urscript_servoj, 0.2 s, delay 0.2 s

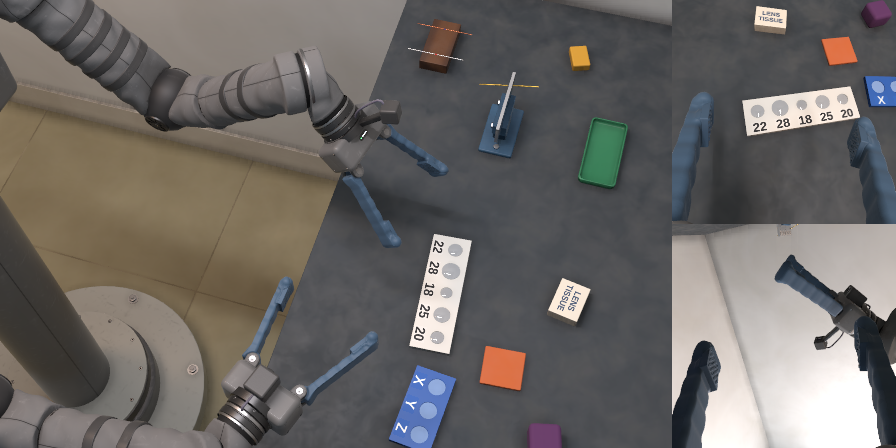R joints 38 6 -12 66 122 -83 -53, 667 16 990, 20 98 0, -98 20 0, 124. L joints 32 7 -3 101 45 -106 -147, 697 242 949, 70 -8 -71, -12 -99 0, 124. Camera 965 -454 2169, -25 44 -86, 91 42 -5
servoj([0.6650, 0.1060, -0.2171, 1.1545, 2.1266, -1.4491, -0.9207]) # right
rq_move(0) # right
servoj([0.5535, 0.1283, -0.0573, 1.7697, 0.7820, -1.8502, -2.5597]) # left
rq_move(0) # left

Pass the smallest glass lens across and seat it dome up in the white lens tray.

halt
